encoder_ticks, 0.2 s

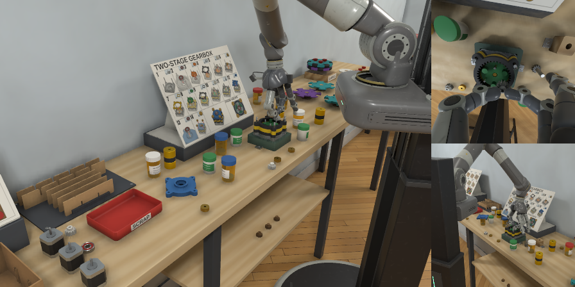R joints -6 55 -59 126 47 60 3, 327 -268 108, -12 9 -99, -43 -90 -3, 6, tips 0 -17 158, 30 95 176, 0 13 160, -30 104 173. Torso joints 893. Base. Camera 363 1117 647, 13 -89 -44, -99 -15 1
1976,2679,1382,3482,2586,2727,2079,6,0,-17,158,30,95,176,0,13,160,-30,104,173,893,0,0,2048

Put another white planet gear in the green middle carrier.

1979,2686,1386,3479,2595,2730,2089,0,0,-13,156,30,95,176,0,7,157,-30,108,170,893,0,0,2048
